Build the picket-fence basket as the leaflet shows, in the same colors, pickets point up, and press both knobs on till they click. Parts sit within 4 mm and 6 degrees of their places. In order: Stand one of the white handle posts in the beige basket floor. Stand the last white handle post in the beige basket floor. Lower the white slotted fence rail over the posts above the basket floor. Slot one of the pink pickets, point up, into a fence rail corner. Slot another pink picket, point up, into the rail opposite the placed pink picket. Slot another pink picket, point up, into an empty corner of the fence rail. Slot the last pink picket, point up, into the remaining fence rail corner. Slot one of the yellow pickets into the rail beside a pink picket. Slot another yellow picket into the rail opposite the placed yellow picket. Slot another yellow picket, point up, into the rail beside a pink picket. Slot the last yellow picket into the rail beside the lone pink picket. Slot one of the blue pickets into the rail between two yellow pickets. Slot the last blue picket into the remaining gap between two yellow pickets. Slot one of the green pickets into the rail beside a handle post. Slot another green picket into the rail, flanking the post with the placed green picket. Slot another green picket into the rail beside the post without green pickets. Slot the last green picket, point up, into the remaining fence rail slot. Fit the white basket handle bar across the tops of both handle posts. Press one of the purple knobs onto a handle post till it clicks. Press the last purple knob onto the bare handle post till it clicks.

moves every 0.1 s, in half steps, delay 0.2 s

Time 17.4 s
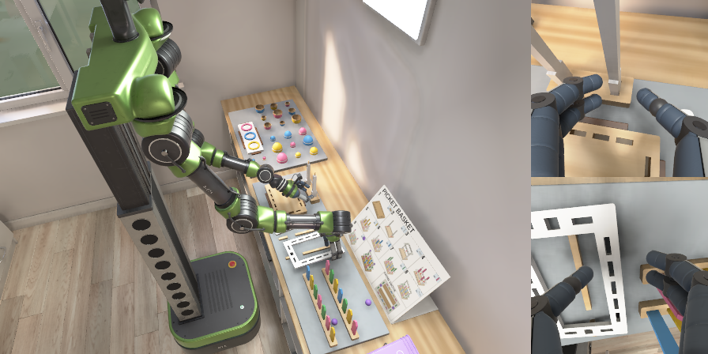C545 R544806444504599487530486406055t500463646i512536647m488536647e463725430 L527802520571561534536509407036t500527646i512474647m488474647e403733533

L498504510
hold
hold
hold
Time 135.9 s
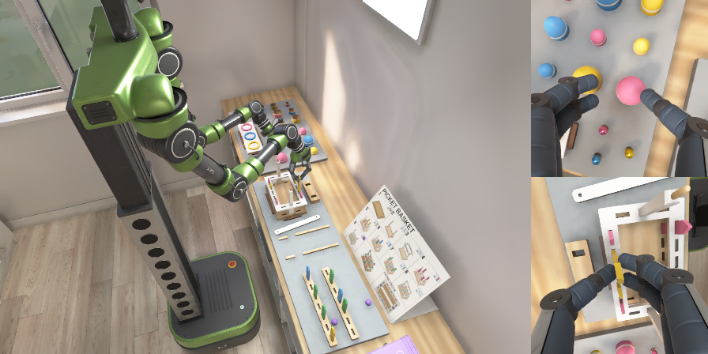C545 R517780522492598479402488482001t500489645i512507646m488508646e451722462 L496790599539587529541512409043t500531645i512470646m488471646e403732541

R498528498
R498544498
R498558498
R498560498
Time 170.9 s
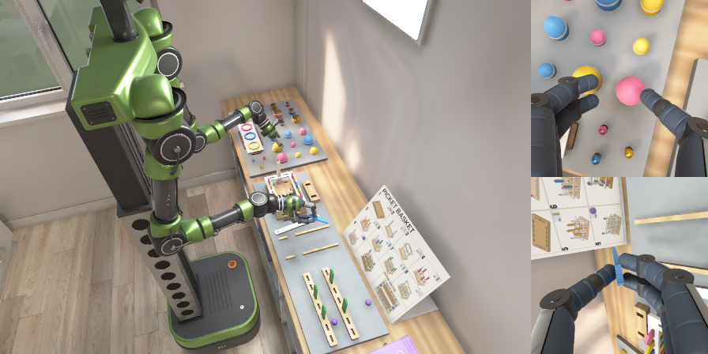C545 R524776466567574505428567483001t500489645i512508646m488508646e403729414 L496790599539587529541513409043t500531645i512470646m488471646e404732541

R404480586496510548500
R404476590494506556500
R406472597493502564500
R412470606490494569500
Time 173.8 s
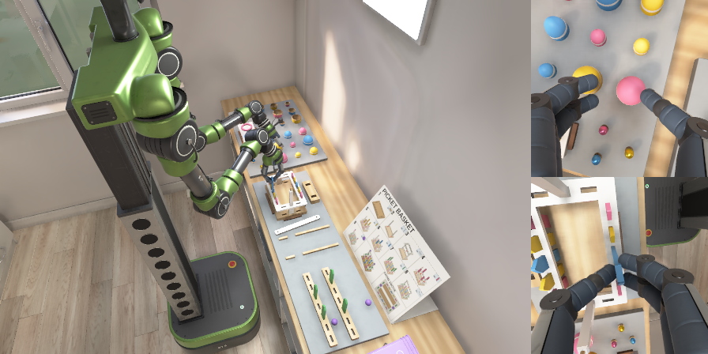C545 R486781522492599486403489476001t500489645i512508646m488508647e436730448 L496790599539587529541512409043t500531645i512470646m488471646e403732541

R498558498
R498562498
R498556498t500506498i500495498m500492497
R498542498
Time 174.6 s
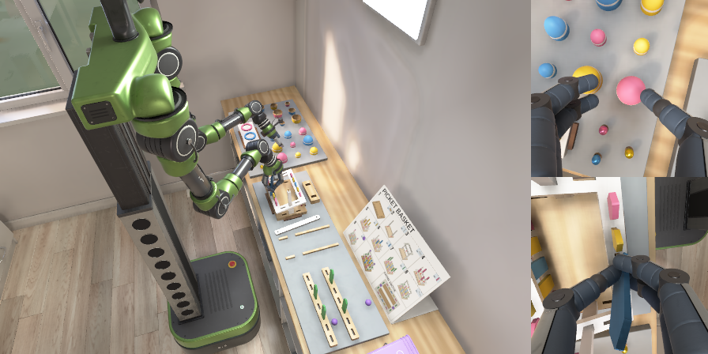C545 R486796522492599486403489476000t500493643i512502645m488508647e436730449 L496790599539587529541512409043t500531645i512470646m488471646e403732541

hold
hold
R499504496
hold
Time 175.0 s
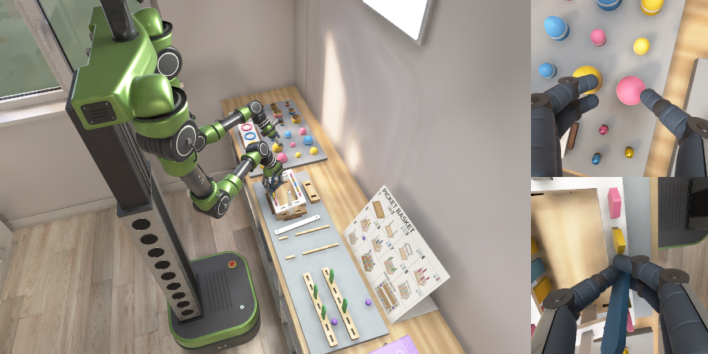C545 R486798522492599486403489476000t500494643i512502644m488507646e436730449 L496790599539587529541512409043t500531645i512470646m488471646e403732541

hold
Ri500496498m500490496
hold
hold
hold
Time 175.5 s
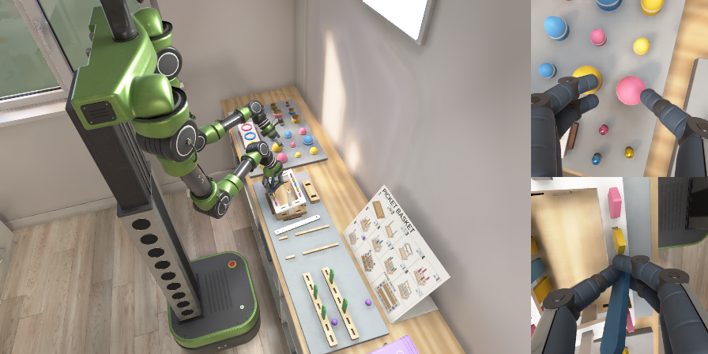C545 R486798522492599486403489476000t500494643i512502644m488507646e436730449 L496790599539587529541512409043t500531645i512470646m488471646e403732541

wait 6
Rt500504499
hold
hold
hold
hold
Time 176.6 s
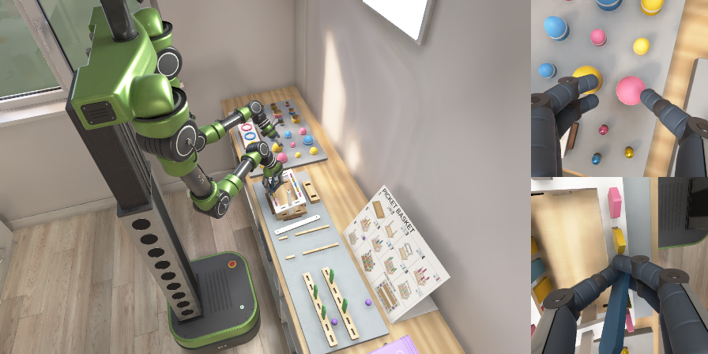C545 R486798522492599486403489476000t500493644i512501644m488507646e436730449 L496790599539587529541512409043t500531645i512470646m488471646e403732541

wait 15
Ri500495498
hold
hold
Ri500498499
hold
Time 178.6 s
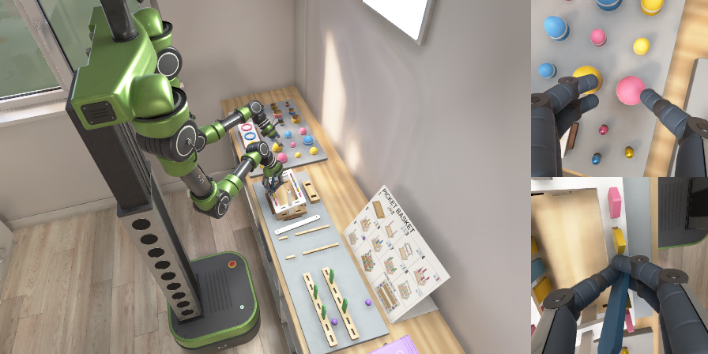C545 R486798522492599486403489476000t500493644i512501644m488507646e436730449 L496790599539587529541512409043t500531645i512470646m488471646e403732541

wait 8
Rt500504499i500497499
hold
hold
hold
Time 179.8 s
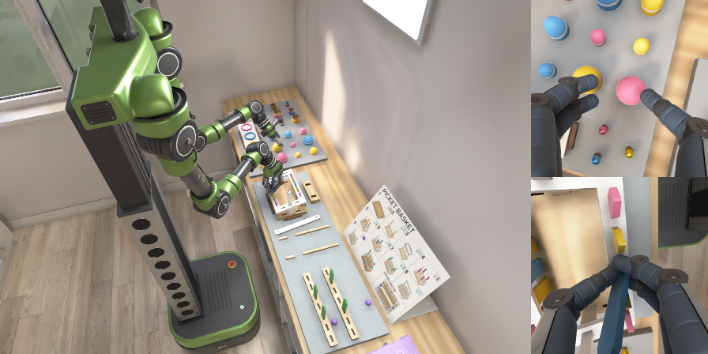C545 R486798522492599486403489476000t500493644i512501644m488507646e436730449 L496790599539587529541512409043t500531645i512470646m488471646e403732541

hold
hold
hold
Ri500496498
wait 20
Ri500495497m500491496
hold
hold
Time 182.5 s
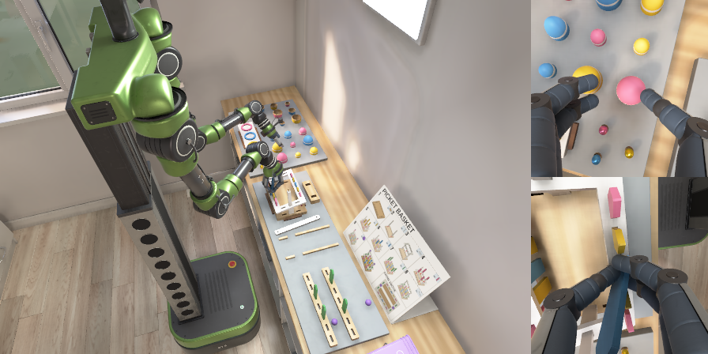C545 R486798522492599486403489476000t500492645i512501644m488507646e436730449 L496790599539587529541512409043t500531645i512470646m488471646e403732541

Rt500505498i500498499
hold
hold
hold
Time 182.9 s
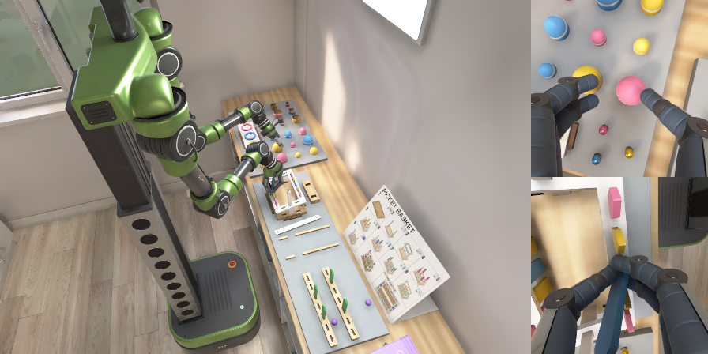C545 R486798522492599486403489476000t500492645i512501644m488506646e436730449 L496790599539587529541512409043t500531645i512470646m488471646e403732541

R499498496
R499494496
R500490498
R500488498
R502484500
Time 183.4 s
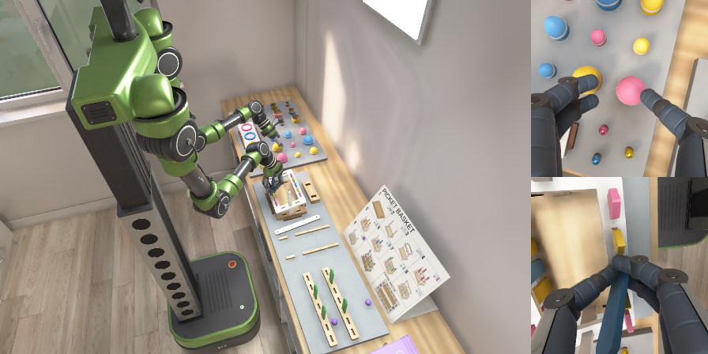C545 R486798522492599486403489476000t500492645i512501644m488506646e436730449 L496790599539587529541512409043t500531645i512470646m488471646e403732541

R500484498
R500486498
R500490498
hold
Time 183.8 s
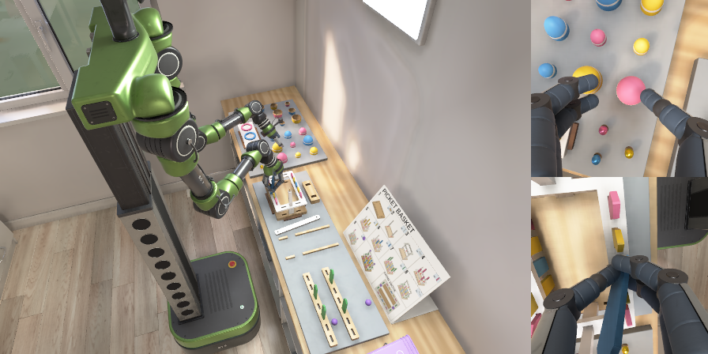C545 R487795522492599486403489476000t500492645i512501644m488506646e436730449 L496790599539587529541512409043t500531645i512470646m488471646e403732541

hold
hold
R498482498
R499462496
R500436490
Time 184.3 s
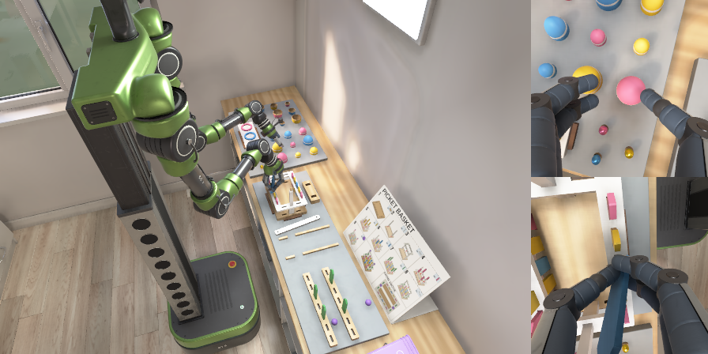C545 R487795522492599486403489477000t500492645i512501644m488506646e436730449 L496790599539587529541512409043t500531645i512470646m488471646e403732541

R501420478500506498500
R507422446501522494500
R512436415500538490500
R515458387501552486500
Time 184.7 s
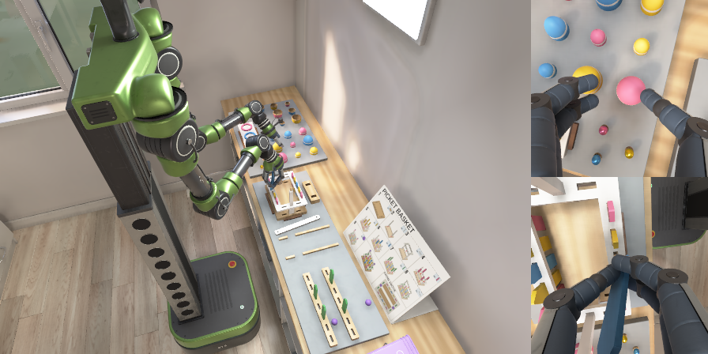C545 R487784520493599486403490478000t500492645i512501644m488506646e435730446 L496790599539587529541512409043t500531645i512470646m488471646e403732541

R518474377501560484500
R518486373500566482500
R518494373500568480500
R522500374498570479500
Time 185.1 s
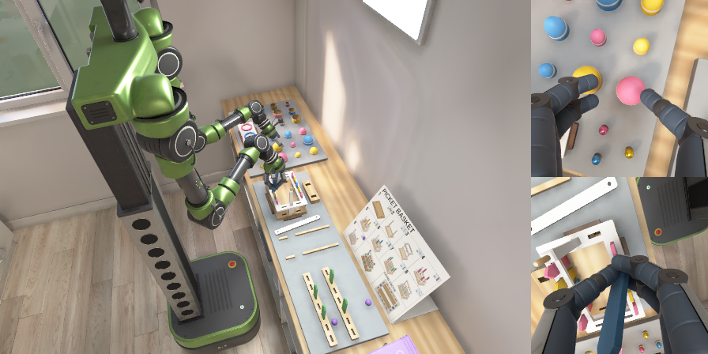C545 R490777505496599489400496502000t500492645i512501644m488506646e431732438 L496790599539587529541512409043t500531645i512470646m488471646e403732541

R524504374500572480500
R528506375500574480500
R530508376501576478500
R534510378499576477500
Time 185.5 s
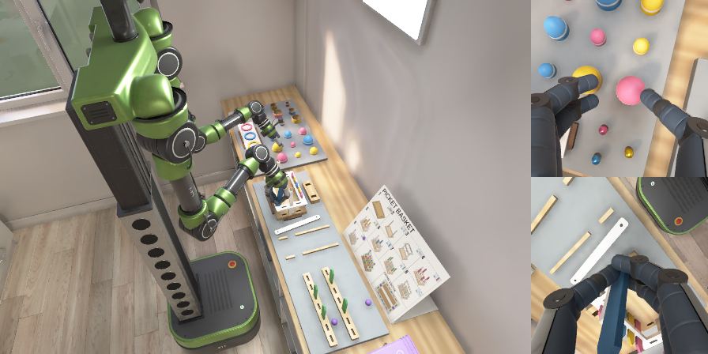C545 R494777485503599490409507542000t500492645i512501644m488506646e426733428 L496790599539587529541512409043t500531645i512470646m488471646e403732541

R536512379499576477500
R539516381499576477500
R541518382501576478500
R543520382501576478500
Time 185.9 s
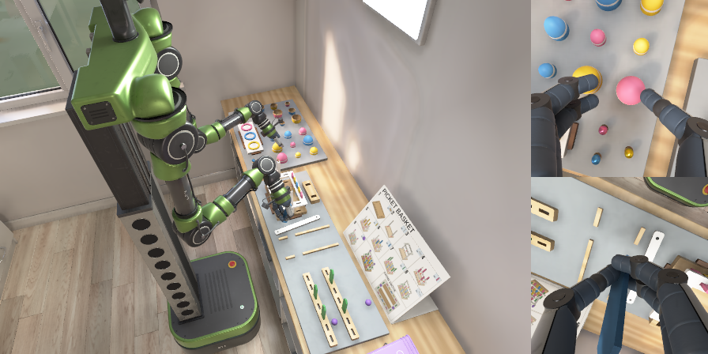C545 R500778464511599487437516576000t500492645i512501644m488506646e421733424 L496790599539587529541512409043t500531645i512470646m488471646e403732541

R545520385501574478500
R546524385501574478500
R546528385500572480500
R548534387500570480500
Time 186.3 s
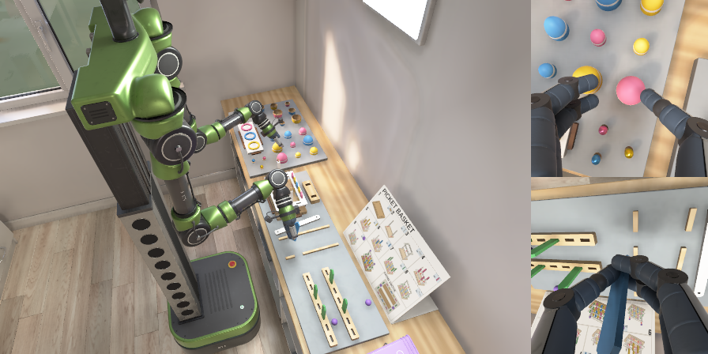C545 R507782444516597482479521595000t500492645i512501644m488506646e421733425 L496790599539587529541512409043t500531645i512470646m488471646e403732541

R545540391500566482500
R542556398500564482500
R537570410499558484500
R526586436499548485500
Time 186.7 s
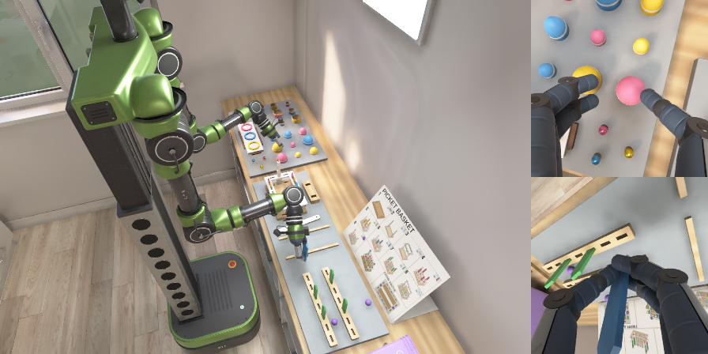C545 R515787425519595476521520596000t500492645i512501644m488506646e426733428 L496790599539587529541512409043t500531645i512470646m488471646e403732541

R516590462500534490500
R505582487
R499564496
R498538500500502498500
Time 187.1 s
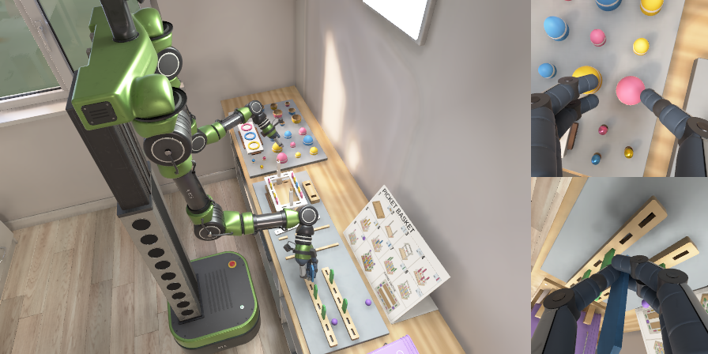C545 R520802412518593470551517584000t500492645i512501644m488506646e437732430 L496790599539587529541512409043t500531645i512470646m488471646e403732541

R498518500
hold
hold
hold
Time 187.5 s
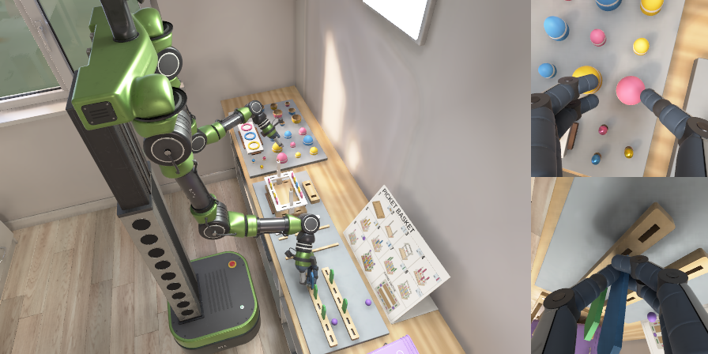C545 R520809412519593469553517583000t500492645i512501644m488506646e439732430 L496790599539587529541512409043t500531645i512470646m488471646e403732541

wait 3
R498498502
hold
hold
R498500500
hold
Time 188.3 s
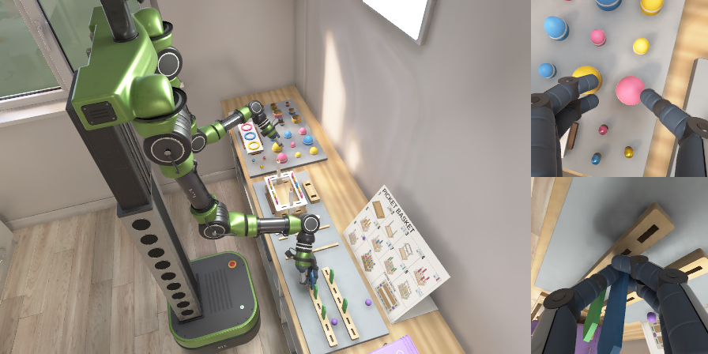C545 R520809412519593469553517583000t500492645i512501644m488506646e439732430 L496790599539587529541512409043t500531645i512470646m488471646e403732541

hold
R498500500
R496502499502500502500
hold
R496504499
R498504500
R498506500
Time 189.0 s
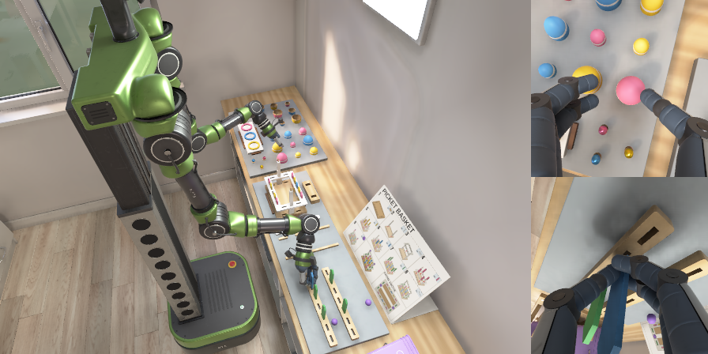C545 R520809412518594470553517583000t500492645i512501644m488506646e439732430 L496790599539587529541512409043t500531645i512470646m488471646e403732541

R498506500
R498506500
R498508500
R498508500
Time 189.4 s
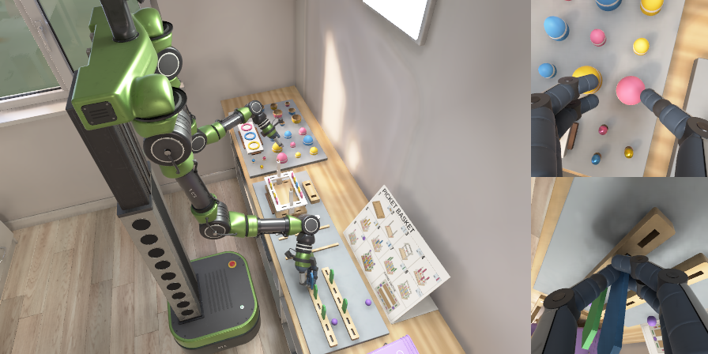C545 R520811412518594470553517583000t500492645i512501644m488506646e439732430 L496790599539587529541512409043t500531645i512470646m488471646e403732541

R498508498
R498506498
R498506498
R498504500
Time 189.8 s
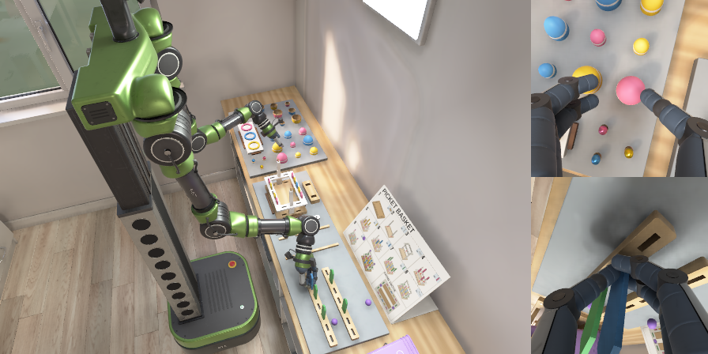C545 R520812412518594470553517583000t500492645i512501644m488506646e440732430 L496790599539587529541512409043t500531645i512470646m488471646e403732541

hold
hold
hold
R498500500t500503499i500499500m500496499
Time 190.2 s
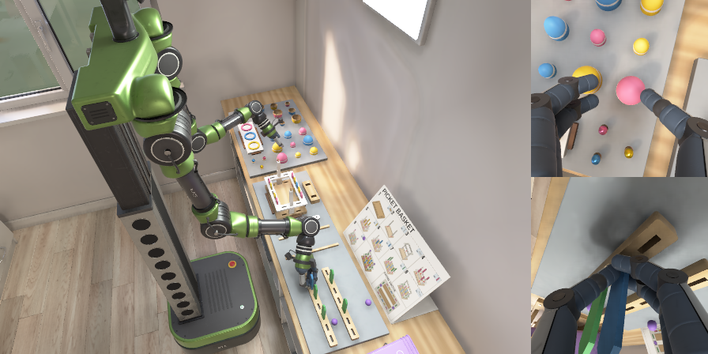C545 R520813412518594470553517583000t500492645i512501644m488506646e440731430 L496790599539587529541512409043t500531645i512470646m488471646e403732541

R498502500t500501500i500499500m500499500
Rt500498500i500502500m500501500
R498500502t500497500i500503500m500502500
R495498503t500496500i500504500m500503499
R493496505t500491500i500512501m500508499
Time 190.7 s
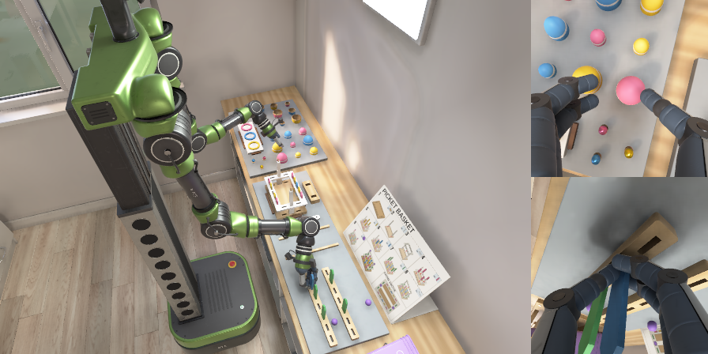C545 R520813412518594470553517583000t500491645i512502645m488508647e440731430 L496790599539587529541512409043t500531645i512470646m488471646e403732541

R492496509t500489500i500518501m500511499
R491494512t500493500i500518501m500509500
R492490519i500516502m500505501
R491484525i500513502m500501501
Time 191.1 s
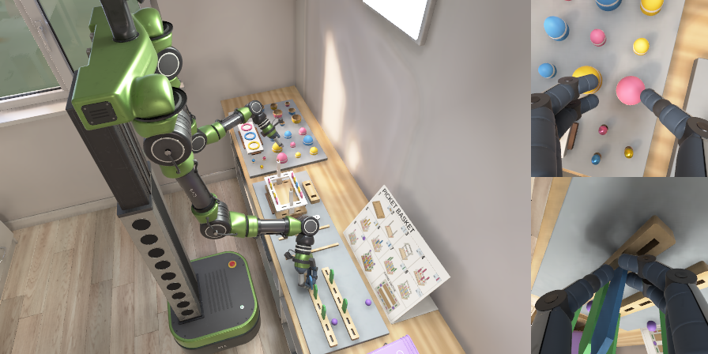C545 R519813414518594470553517583016t500482645i512513645m488516646e439732430 L496790599539587529541512409043t500531645i512470646m488471646e403732541

R489472532
R488464536i500499501
R490470529i500494501
Ri500493500
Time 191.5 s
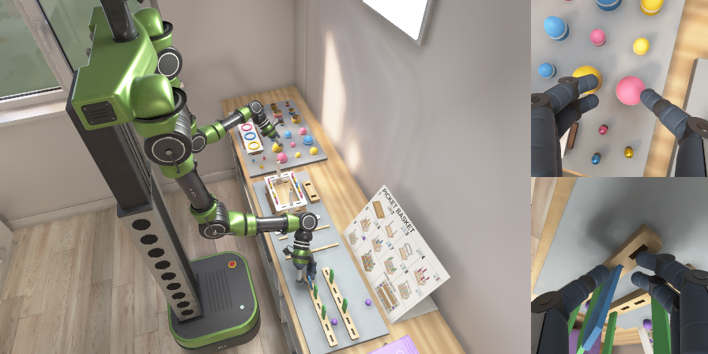C545 R518810418518594470553517583025t500480645i512527647m488519647e437732431 L496790599539587529541513409043t500531645i512470646m488471646e403732541

hold
hold
Ri500498500
Ri500499500
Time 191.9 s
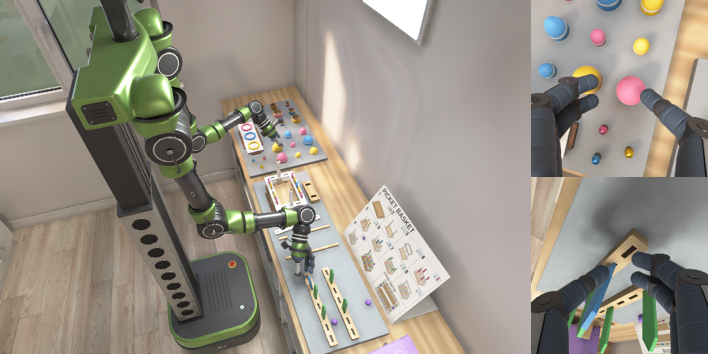C545 R517807421518594470553517583022t500480645i512520647m488519647e437732431 L496790599539587529541512409043t500531645i512470646m488471646e403732541

R498486502t500497501i500501500m500502500
R497464504
R497440505497494495500
R498426508493484484500t500499500
R498428508487468473500
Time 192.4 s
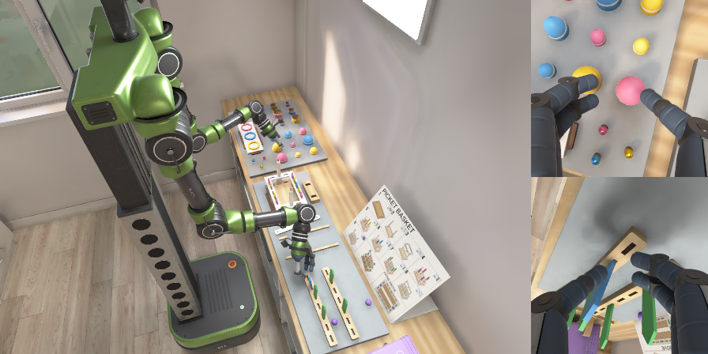C545 R517804421518594470553517583025t500478646i512520647m488520647e436732431 L496790599539587529541512409043t500531645i512470646m488471646e403732541

R500438508482450461500
R507450508476436458500
R514456509472428457500
R525462509469426461500
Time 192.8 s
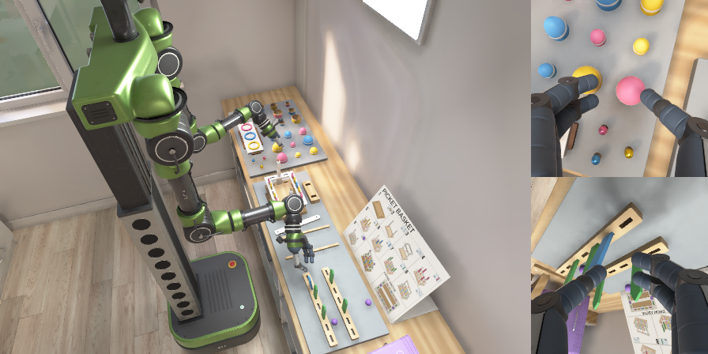C545 R518792423538587469538516591026t500478646i512521647m488521647e425733428 L496790599539587529541512409043t500531645i512470646m488471646e403732541

R534470511469426465500
R540478513467428471500
R544484513468430475500
R545490511469434481500
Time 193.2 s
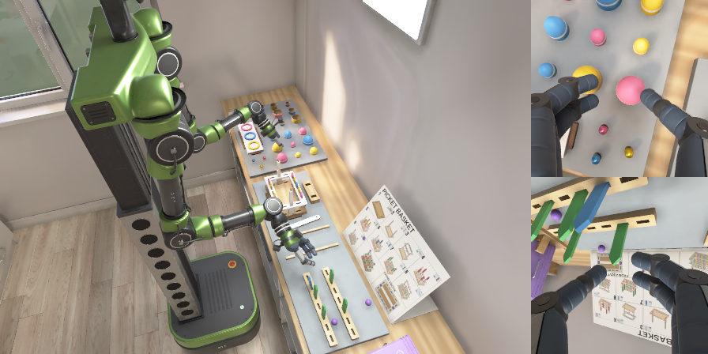C545 R523786424567571477502528596026t500478646i512521647m488521647e410731421 L496790599539587529541512409043t500531645i512470646m488471646e403732541

R543496509470438486500
R543498509469442491500
R545500507470444496500
R544498503471446500500
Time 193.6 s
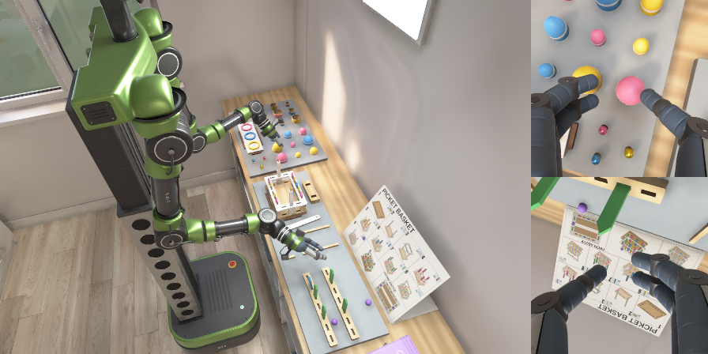C545 R532783427580560496468548582026t500478646i512521647m488521647e403730422 L496790599539587529541512409043t500531645i512470646m488471646e404732541

R544496497473448504500
R527492487472452508500
R507490475471456512500
R482490468468458518500
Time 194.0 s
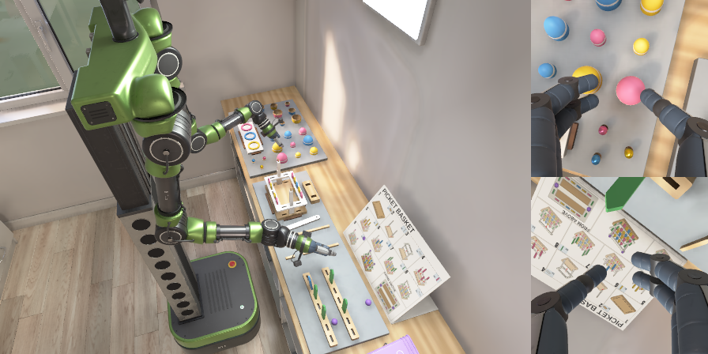C545 R539783428578562510446560559026t500478646i512521647m488521647e405730426 L496790599539587529541512409043t500531645i512470646m488471646e404732541

R469490465466458524500
R462492468465460530500
R461492469466462534500
R459496469465464540500
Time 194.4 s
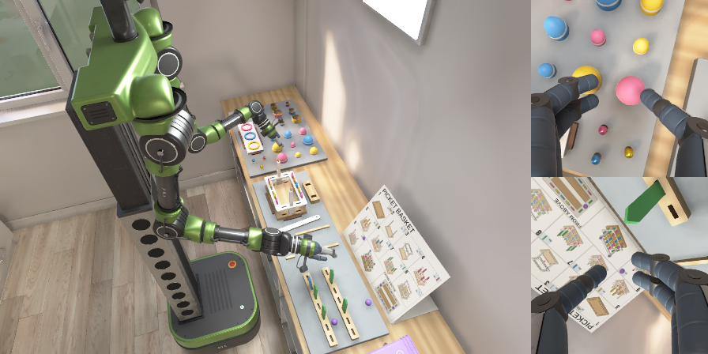C545 R536782423567573515427560532026t500478646i512521647m488521647e403730431 L496790599539587529541512409043t500531645i512470646m488471646e403732541

R458498467464464544500
R458502467464466548500
R458504469464468554500
R461512469465470560500
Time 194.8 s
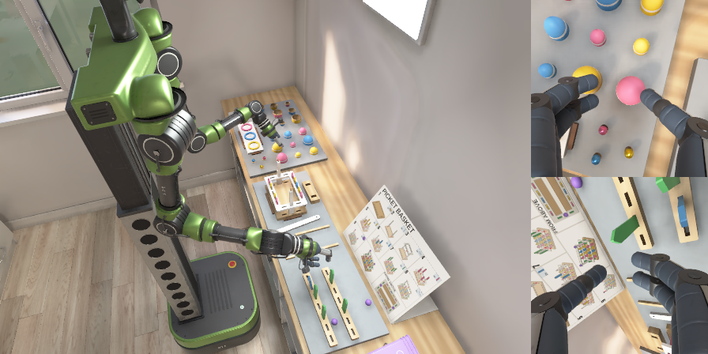C545 R529782418544589510410544503026t500478646i512521647m488521647e405730433 L496790599539587529541512409043t500531645i512470646m488471646e404732541

R463524472466472566500
R470538477468474565500
R479552483474480558500
R486558491481486543500
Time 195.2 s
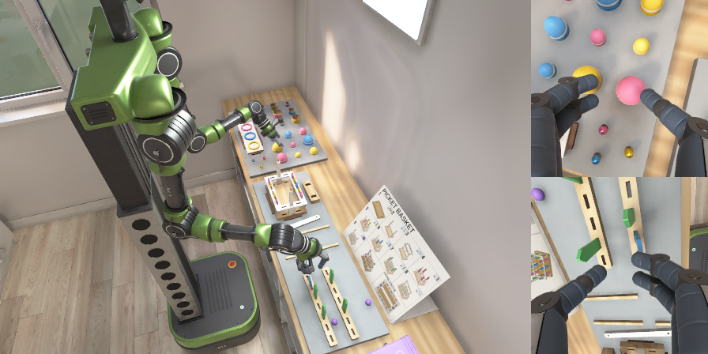C545 R522786413510599495402509482026t500478646i512521647m488521647e415732430 L496790599539587529541512409043t500531645i512470646m488471646e403732541

R493558494
R494544499496496509500
hold
hold
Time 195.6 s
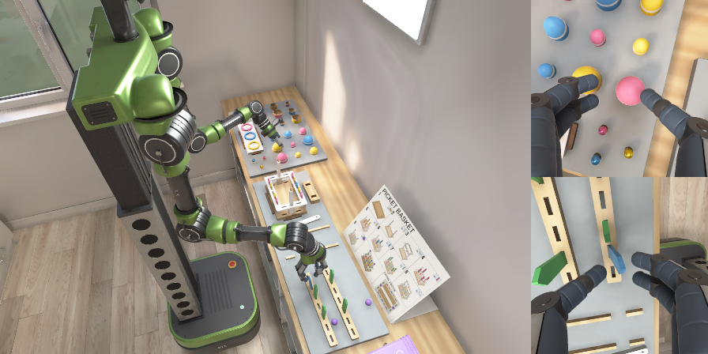C545 R520795411491599487404488476026t500478646i512521647m488521647e423733428 L496790599539587529541513409043t500531645i512470646m488471646e403732541

R498502500500500500500
hold
R500500500
R500500500t500505500i500495500m500495500
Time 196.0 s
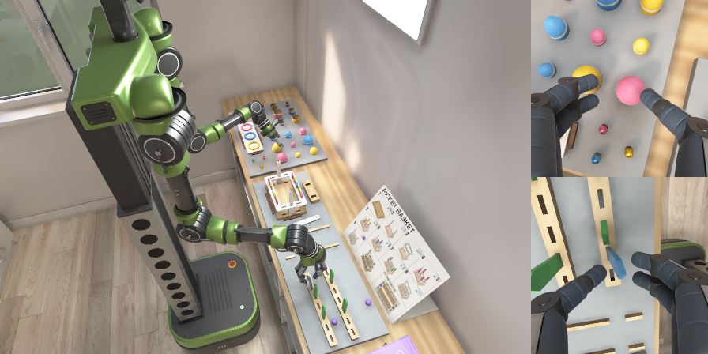C545 R520797411491599486404488475026t500478646i512521647m488521647e423733428 L496790599539587529541512409043t500531645i512470646m488471646e403732541

R502510500m500494500
R504520501t500505500i500494500
R504520501t500505500i500494500m500494500
Rt500505500i500494500m500494500
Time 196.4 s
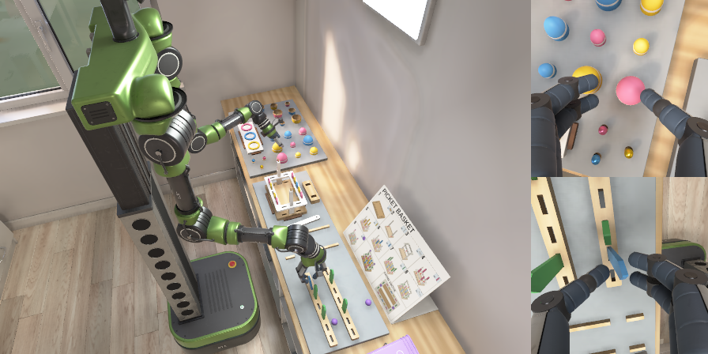C545 R520798411491599486404488475018t500482646i512517647m488517647e423733428 L496790599539587529541513409043t500531645i512470646m488471646e403732541

R500502500t500505500i500494500m500494500
Rt500505500i500494500m500494500
Rt500505500i500494500m500494500
Rt500503500i500494500m500494500
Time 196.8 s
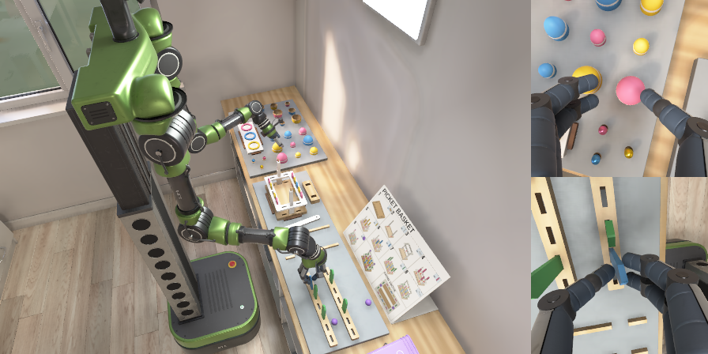C545 R521800411491599486404488475006t500487646i512511647m488511647e424733428 L496790599539587529541513409043t500531645i512470646m488471646e403732541

Rt500504498i500497498m500497498
Rt500508495i500494496m500494496
Rt500512494i500493495m500493495
Rt500511495
Ri500492497m500492497
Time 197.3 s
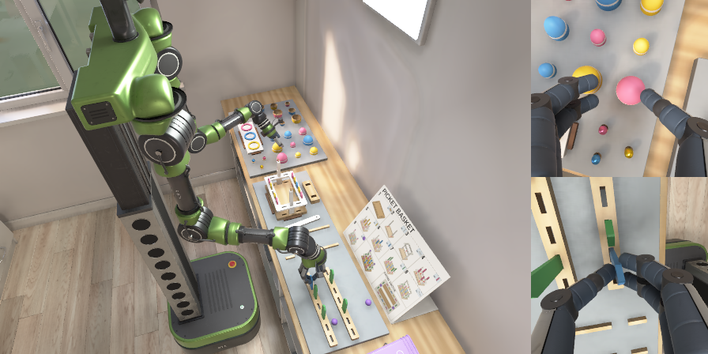C545 R521800411491599486404488475002t500489645i512508647m488508647e424733428 L496790599539587529541512409043t500531645i512470646m488471646e403732541

hold
R498486500
R498466500
R498436500
R500408500
